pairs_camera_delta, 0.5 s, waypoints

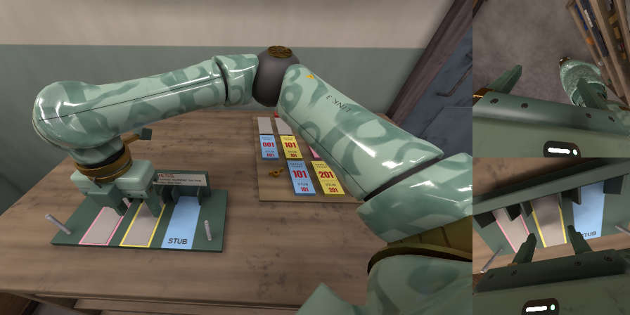R -199 106 366, 0 75 67, 100 3 -4, 62. L -435 360 84, 0 75 66, 80 -40 45, 110. Base. Head -37 41. Camera 384, 0 -75 -66

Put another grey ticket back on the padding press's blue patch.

R: position x=+69 y=-75 z=-15 rotation rx=+0.0 ry=+0.0 rz=+0.1 | L: position x=+0 y=+0 z=+0 rotation rx=+0.0 ry=-0.2 rz=+0.2 | base forward=+0 left=+0 turn_left=+0.0
